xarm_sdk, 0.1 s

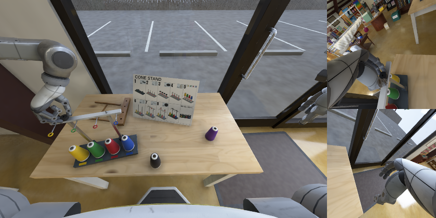R 364 -498 341, -1 0 -100, 64 -77 0, 60, tips 12 12 134, 26 89 136, 7 89 135, -11 43 71. L 411 398 291, 0 0 -100, 74 -68 0, 19, tips 16 -33 134, 26 -68 135, 7 -68 135, -11 -47 60. Base. Camera 133 -2 637, 67 -1 -74, -2 -100 0
right.set_servo_cartesian([364.5, -498.4, 341.2, -179.9, 0.3, 39.9])
right.set_gripper_position(496)
right.move_thumb(12.3, 12.3, 134.1)
right.move_index(25.6, 89.1, 135.8)
right.move_middle(6.9, 88.8, 135.0)
right.move_ring(-10.6, 43.3, 71.0)
left.set_servo_cartesian([410.9, 397.9, 291.2, -180.0, 0.3, 47.3])
left.set_gripper_position(158)
left.move_thumb(15.6, -32.6, 133.8)
left.move_index(25.9, -68.0, 135.5)
left.move_middle(6.5, -68.0, 135.4)
left.move_ring(-10.7, -46.8, 60.4)
base.move(0.0, 0.0, 0.0)

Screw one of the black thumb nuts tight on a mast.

right.set_servo_cartesian([364.3, -498.4, 341.4, -179.9, 0.4, 39.9])
right.set_gripper_position(497)
right.move_thumb(12.2, 12.9, 134.1)
right.move_index(25.6, 89.3, 135.8)
right.move_middle(6.8, 88.8, 135.0)
right.move_ring(-10.7, 43.3, 71.1)
left.set_servo_cartesian([411.2, 398.4, 291.7, -179.8, -0.3, 21.8])
left.set_gripper_position(38)
left.move_thumb(16.6, -45.6, 129.8)
left.move_index(24.8, -61.6, 134.0)
left.move_middle(6.4, -61.2, 132.8)
